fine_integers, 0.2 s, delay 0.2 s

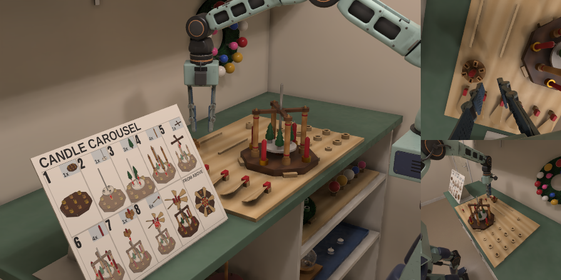R 647 165 128, 0 -1 -100, -84 -54 1, 34. Base. Camera -272 1395 649, 55 -76 -35, -81 -59 0
64670,16456,12797,27538,-14961,45,3375,0,0,0

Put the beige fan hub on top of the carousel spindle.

70049,16143,12463,28473,-13407,24,3375,-10,3,-1
